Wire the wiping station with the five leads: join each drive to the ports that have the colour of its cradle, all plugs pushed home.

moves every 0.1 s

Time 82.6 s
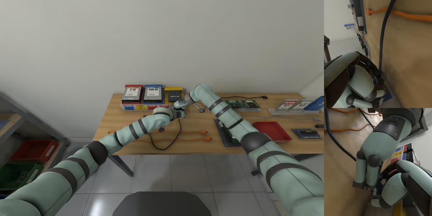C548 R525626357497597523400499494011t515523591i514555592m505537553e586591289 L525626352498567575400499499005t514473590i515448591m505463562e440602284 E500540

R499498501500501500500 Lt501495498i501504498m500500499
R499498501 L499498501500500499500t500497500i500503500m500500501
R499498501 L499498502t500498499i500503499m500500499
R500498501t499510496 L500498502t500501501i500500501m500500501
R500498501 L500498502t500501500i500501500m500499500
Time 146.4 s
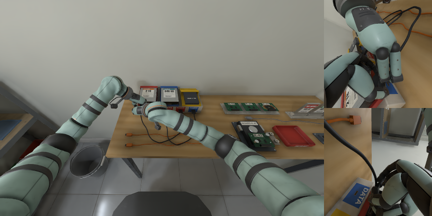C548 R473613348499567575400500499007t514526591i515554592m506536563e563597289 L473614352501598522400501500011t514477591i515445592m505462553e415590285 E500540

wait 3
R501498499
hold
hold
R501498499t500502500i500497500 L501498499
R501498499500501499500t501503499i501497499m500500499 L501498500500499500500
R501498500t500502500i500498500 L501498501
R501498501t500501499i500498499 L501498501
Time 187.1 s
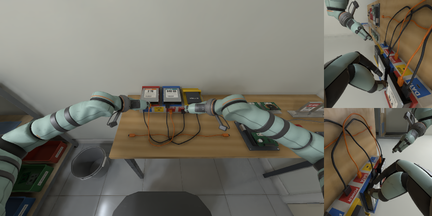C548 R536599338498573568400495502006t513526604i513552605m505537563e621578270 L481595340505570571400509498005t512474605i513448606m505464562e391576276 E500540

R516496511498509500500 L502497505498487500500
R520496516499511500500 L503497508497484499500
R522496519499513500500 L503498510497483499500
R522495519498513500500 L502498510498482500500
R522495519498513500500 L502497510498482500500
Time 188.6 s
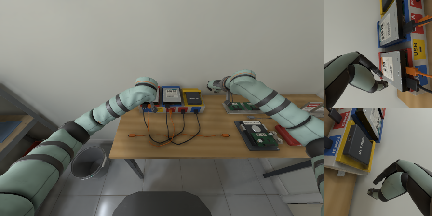C548 R574595370539580545426498567006t513526604i513552605m505537563e617573276 L482594357450580534449504414005t512474605i513448606m505464562e427584294 E500540

R522495519499513500500 L502498511498483500500
R520495518499512500500 L501498511498484499500
R517495516499511500500 L501497509498486499500
R513495512499509500500 L500498506499489500500
R508496507500505499500 L499498504500492500500
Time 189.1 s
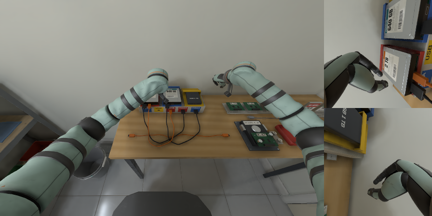C549 R583594378546582535440500580006t513526604i513552605m505537563e613571282 L483594362444581517472501404005t512474605i513448606m505464562e440582297 E500540

R504497503500502499500 L499498501500496500500
R501498500500501500500
hold
L499498499
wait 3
R498497499 L498498499
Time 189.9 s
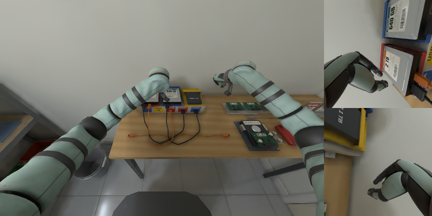C549 R585594379547581534442500581006t513526604i513552605m505537563e612570283 L483594363443581515475500403005t512474605i513448606m505464562e442582297 E500540

hold
hold
hold
B500498500
B500493499
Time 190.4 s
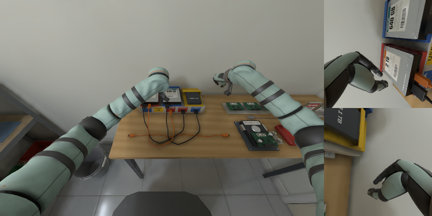C549 R585593379547581534442500581006t513526604i513552605m505537563e612570283 L483594363444581515475501403005t512474605i513448606m505464562e442582297 E500540

B500485497
L502498498 B499477495
B499470493
B499463492
B499456490
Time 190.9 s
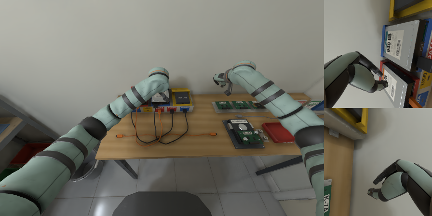C549 R585593379547581534442500581006t513526604i513552605m505537563e610570283 L483593363444581515475501403005t512474605i513448606m505464562e440582297 E500540

B498450489
B498445488
B498440487
B498437486
B497434486
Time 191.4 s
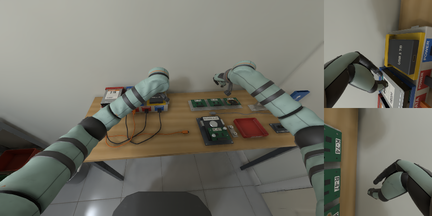C549 R585593379547581534442500581006t513526604i513552605m505537563e612570283 L483593363444581515475501403005t512474605i513448606m505464562e442582297 E500540

B497432485
B498431485
B498430485
B497431485
B497433485
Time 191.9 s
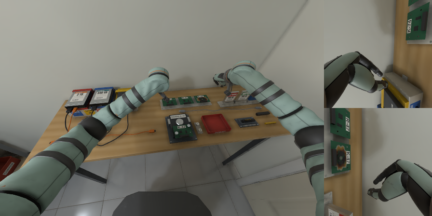C549 R584594379547582534442500581006t513526604i513552605m505537563e607570283 L482594363443581515475500403005t512474605i513448606m505464562e437582296 E500540

B498435486
B498438487
B498442487
B498448488
B498453490
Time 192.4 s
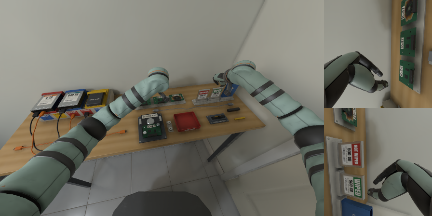C549 R584594379547582534442500581006t513526604i513552605m505537563e608570283 L482593363443581515475500403005t512474605i513448606m505464562e437582297 E500540

B499459492
B499466493
B499473494
B499481495
B500488497
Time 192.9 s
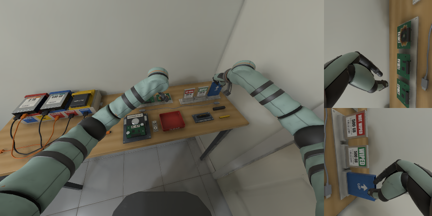C549 R584594379547582534442500581006t513526604i513552605m505537563e610570283 L482593363443581515475500403005t512474605i513448606m505464562e439582297 E500540

hold
hold
hold
hold
hold
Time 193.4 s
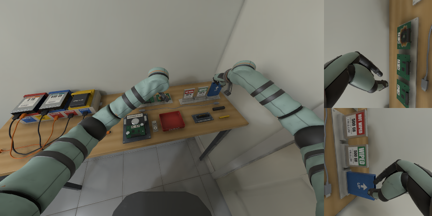C549 R584593379547581534442500581006t513526604i513552605m505537563e612570283 L483594363444581515475501403005t512474605i513448606m505464562e442582297 E500540

hold
hold
hold
R498498499
R498500498500502500500 L499500499500498500500
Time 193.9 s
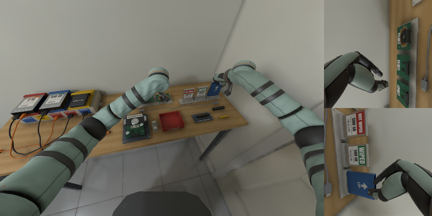C549 R584593379547581534442500581006t513526604i513552605m505537563e612570283 L482593363444581515475501403005t512474605i513448606m505464562e442582297 E500540

R498502498501504499500 L499503499500496501500
R497506498501507499500 L499507499501494501500
R496511498501511498500 L499511499501491502500
R495514498502514497500 L499514499501488502500
R494516498502515497500 L498516499501487502500
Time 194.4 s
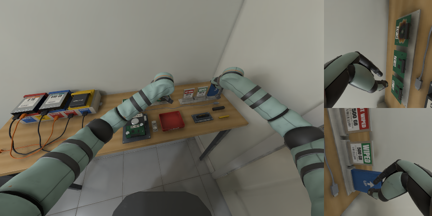C549 R583600379555579526459499591006t513526604i513552605m505537563e608574284 L482600363439579506492501400005t512474605i513448606m505464562e447584296 E500540

R494516498502516498500 L498517500501486503500
R494516498502516498500 L499517500501486503500
R495518498502516497500 L499518499502487503500
R496519498502514497500 L497519499502488502500
R498520498502511498500 L496520499501491501500
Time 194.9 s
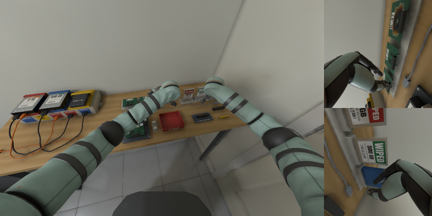C549 R581611378564576511486497599006t513526604i513552605m505537563e598582288 L481611363436576491517503402005t512474605i513448606m505464562e457585294 E500540

R500521498501507499500 L496521499500494501500
R501516499500504499500 L496517498500497501500
R501510499 L497511498
R500504499 L498504498
R499500499 L498500498
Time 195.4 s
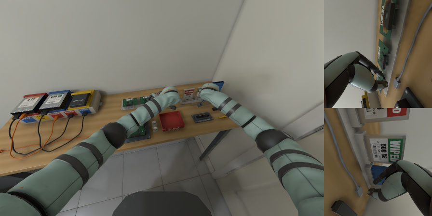C549 R582618378565575508491497600006t513526604i513552605m505537563e595585288 L480618363435575489521503402005t512474605i513448606m505464562e459586293 E500540

hold
hold
R500501499 L498502499
R502506499 L496506499
R505512499501499500500 L494512498500501499500e493501501
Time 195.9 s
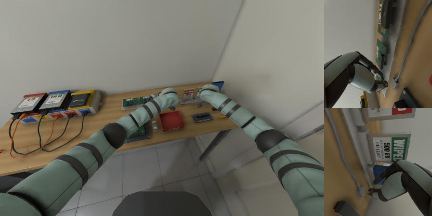C549 R583621378565575508491497600006t513526604i513552605m505537563e595586288 L479621363435575489521503402005t512474605i513448606m505464562e459586293 E500540

R507517500 L492517497
R507517500 L492517498500501500500
R505514500 L493514498
R504509499 L494509498
R504504499 L495505498
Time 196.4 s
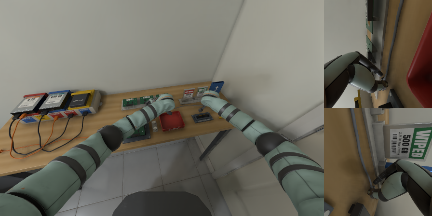C549 R587629378565575509491496599006t513526604i513552605m505537563e596588286 L476629362435575490519503402005t512474605i513448606m505464562e455589292 E500540

R503501499 L496501498
R501499499 L497499498
Lt501500500
hold
hold
Rt500504500i500496500 Lt501495500i501506500
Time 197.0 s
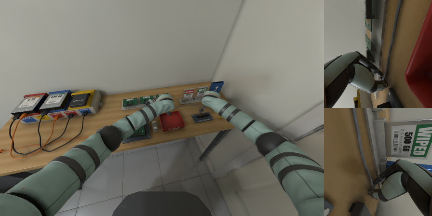C548 R588629379565575509491496599005t513526604i513552605m505537563e596588286 L475629362435575490519503402005t512473605i513448606m505464562e454589292 E500540

hold
Rt500504500i500495500 Lt501494500i501507500
Rt501505500i501495500 Lt501494500i501507499
Ri501495500 Lt500494499i501508498
Rt501505500i501494499 Lt500493500i501507498
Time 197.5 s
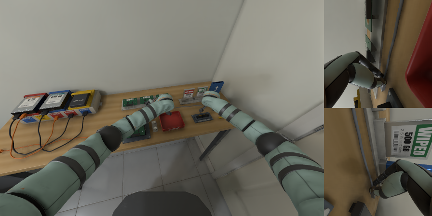C548 R587629379565575509491496599000t512531605i514547606m505536563e596588286 L475629362435575490519503402000t512468605i514455606m505464562e454589292 E500540

Rt501505500i501494499 Li500503499
Rt500506500i500498500 Lt501495498i501505498
Rt501505498i501494498 Lt501489497i502512496m500500499
Rt501511496i502488496m500500497 L498499499t502487496i503515495m501500497
Rt501512496i502488496
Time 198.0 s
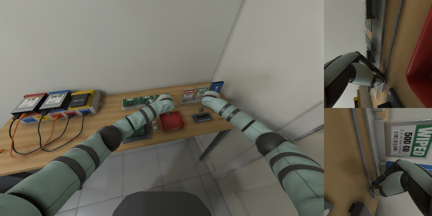C548 R587629379565575509491496599000t512532605i515543606m505536561e596588286 L475629363435575490519503402000t513466606i515454606m505464561e454589292 E500540

Lm500500497
R500498499t501512496i501490496m500500497 Li501514495m500500497
R500497499t501509497i500493497 L499499498
R499492499m500500497 L500494498m500500497
R499485499 L500487498
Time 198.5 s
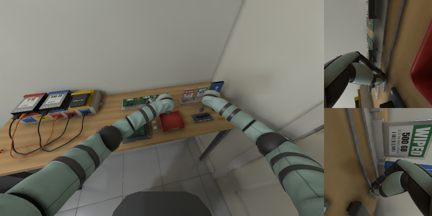C549 R587628379565575509491496599000t512530606i514542605m505537557e596588286 L475628362435575490519503402000t515467606i517455606m505464557e454589292 E500540

R499475498t501511497e505490503 L500476498t498488496i498512495m500500497
R498465496 L500466497t498490497i498510497m500499498
R497459496 L501460497t499491497m500499500
R497457497 L501458497t501490497e502489506
R497458497 L501457497t501489497i502512496
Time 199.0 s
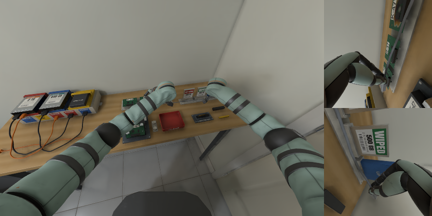C549 R587608377565576509490496599000t512530606i514542605m505536556e599582287 L476608362435576490519503402000t513467606i514455606m505463555e454587294 E500540

R496458497 L500458497500501500500t501488496
R492463492500498500500 L497463494500504500500t500487496i501513495
R487471484500495500500e506493499 L492472490500507501500t500486496i501514495m500500499
R481479477499492499500 L485480485500511501500m500500498
R476486472499490499500t501512497i501493498m500500501 L480487481500515501500
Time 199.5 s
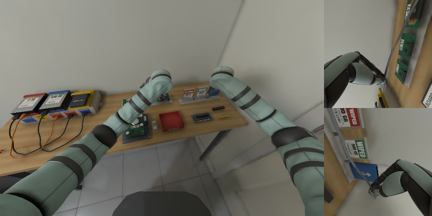C549 R581593371564575514483496598000t512530606i514542605m505536556e602578287 L473593358435576497508503400000t513466606i514455606m505463554e450588293 E500540

R473491469499489499500t501513496 L478491479499517501500
R473492468499489500500t502514496i502491497m500501499 L477492479499517501500e461511492
R474492469499489500500t502514496 L478493479499516500500e460506492
R473493469499489500500t502515496i502488496m500500498 L478493479498517500500
R473493468499489500500m500500498 L478492480498517500500
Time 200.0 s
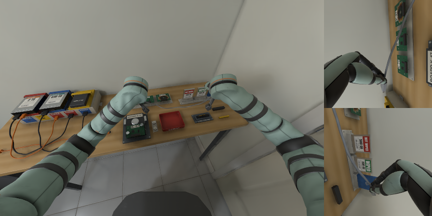C548 R567589355560575527462497593000t512533605i516542605m505537555e606582283 L462589348437575518475502403000t513466606i515455606m505463553e429595288 E500540

R473492468498489500500m500500498 L477492480499517501500
R474493469498489500500t502508497i499492497 L477493480499516501500
R475493470499489499500t504508497 L479494481498516500500
R479494475499491500500t505509497i501492496 L483494484498514500500
R485496483499494500500t505500500i499504501m500500501 L488495488499509500500
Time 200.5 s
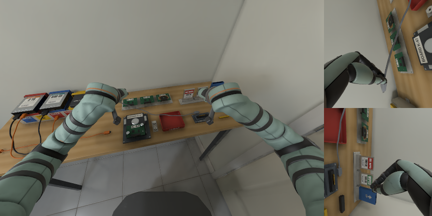C548 R554585340554575538444499583000t507537604i515538604m505537554e606583282 L451586338444575535447501415000t513466606i515455606m505463553e408593280 E500540

R492498490499497500500m500500504 L493497493500505500500t500488496i501513495
Rm500499506 Lt500491497i500510496m500500501
Rt505506499i500496499 L500498499499500500500m500500502
Rm500500501 Li501509497m500500503
R500498499
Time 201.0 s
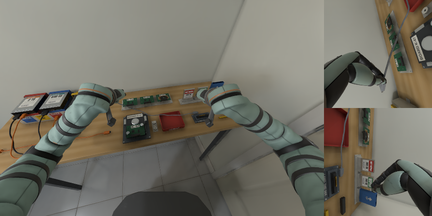C548 R552585338553575539442500581000t508536604i514541605m505537559e605583282 L449585337446575537443500418000t512466606i513454606m505463555e405593278 E500540

Rt505503499i501499499
Rt504502499m500500501 Lm500500501
Rt504503499
Rt504504498i501497499m501500500 L501499499
Rt504504499m500500499
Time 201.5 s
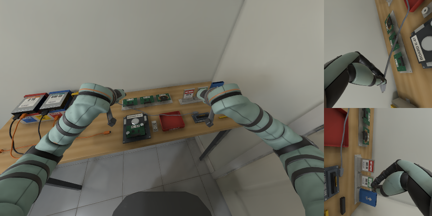C548 R552585338553575538442500581000t509537604i516542605m506537559e605583283 L449585337446576537443500418000t512466606i513454606m505463557e405593278 E500540

R500499498i500498500 L501498499
Rt503503499m500500499
Ri500498499m500500499
hold
Rt503503499
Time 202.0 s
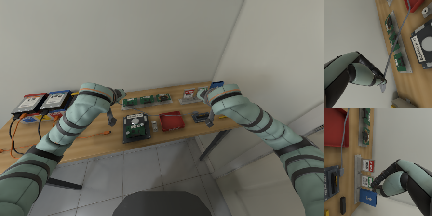C548 R552585338553575538442500581000t509537603i516541605m505537557e605584282 L450585337446576537443500418000t512466606i513454606m505463557e405593278 E500540

hold
Rt503502499
hold
Ri501499500
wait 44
R499501502500501500500t502501499
R497505505500504500500t502497500i500503500m500500501
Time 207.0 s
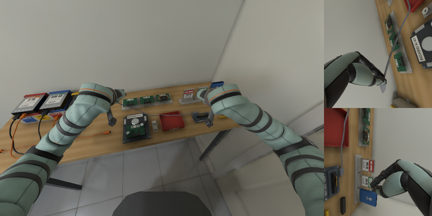C548 R552586338554575538442500582000t509536603i517542605m505537557e605584283 L450585337446576537443500418000t512466606i513454606m505463557e405593278 E500540

R494511509501507500500t502492500i499508501m500500504
R492516514501511501500t502490501i499511501m500500505
R491520518501514501500i498509501
R490523521501515501500t501496501i499504500
R489525522501516500500t501499501i499501500e473507511
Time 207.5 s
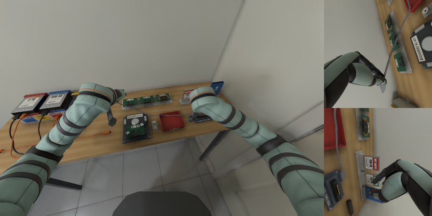C548 R548596347560576526462498592006t511526604i515552606m505537562e594589287 L450585337446576537443500418000t512466606i513454606m505463557e405593278 E500540

R489525521502516500500i499499500
R491526519502514501500t501501500
R494528515501511501500i499499500
R497527509501507501500t500501500
R500525505501504501500t500501500
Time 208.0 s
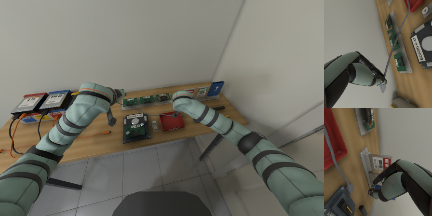C548 R544612356564576512485497599005t512527604i514551606m505537562e582592289 L450585337446576537443500418000t512466606i513454606m505463557e406593278 E500540

R501519502i499499499
R501511500e503498501
R501504499t500501500
hold
hold
hold
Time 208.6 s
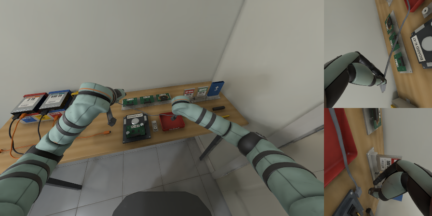C549 R544618356564576512486496599003t512528604i513550605m505537563e582592289 L450585337446576537443500418000t512466606i513454606m505463557e405593278 E500540

hold
hold
R501498499
hold
R501499498
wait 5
R500498499
hold
hold
hold
hold
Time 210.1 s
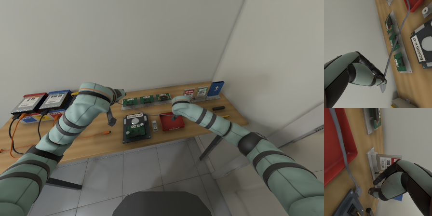C549 R544618356564576512486496599003t512528604i513550605m505537563e583592289 L450585337446576537443500418000t512466606i513454606m505463557e405593278 E500540

R502502499500499500500
R504506498499497501500
R506511497499495503500
R507514496499493504500
R507514497499494503500
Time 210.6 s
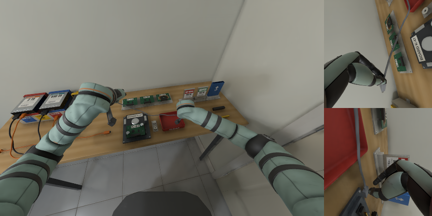C549 R547624356560579516478497598003t512528604i513550605m505537563e588592287 L450585337446576537443500418000t512466606i513454606m505463557e405593278 E500540

R506512498499497502500
R504509499
R503505500500499500500
R503501500
hold
